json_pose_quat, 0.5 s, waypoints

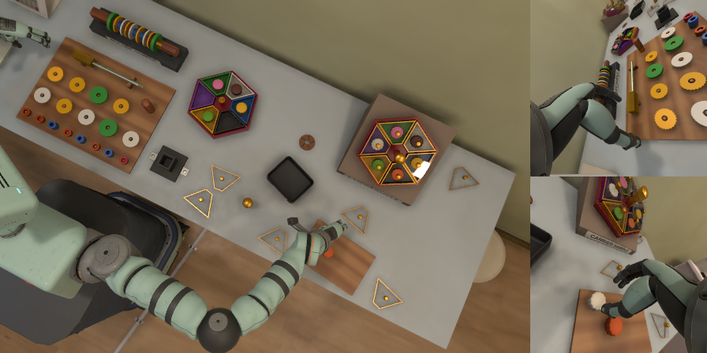R 427 -676 82, 0 1 -100, 76 -65 0, 41, tips 13 13 105, 20 66 105, 5 66 105. L 511 335 148, 0 0 -100, -55 84 0, 68, tips 13 1 104, 20 -79 105, 6 -80 105. Base. Camera 304 -505 1279, 15 5 -99, 46 -89 2
{"right": {"position": [0.427, -0.676, 0.082], "rotation": [0.003, -0.908, -0.419, -0.002], "gripper": 0.041, "thumb": [0.013, 0.013, 0.105], "index": [0.020, 0.066, 0.105], "middle": [0.005, 0.066, 0.105]}, "left": {"position": [0.511, 0.335, 0.148], "rotation": [0.002, -0.285, 0.959, 0.000], "gripper": 0.068, "thumb": [0.013, 0.001, 0.104], "index": [0.020, -0.079, 0.105], "middle": [0.006, -0.080, 0.105]}, "base": [0.000, 0.000, 0.000]}

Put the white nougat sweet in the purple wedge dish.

{"right": {"position": [0.425, -0.677, 0.030], "rotation": [-0.002, -0.907, -0.422, 0.001], "thumb": [0.012, 0.013, 0.105]}, "left": {"rotation": [0.001, -0.284, 0.959, 0.000], "thumb": [0.013, 0.000, 0.104]}}
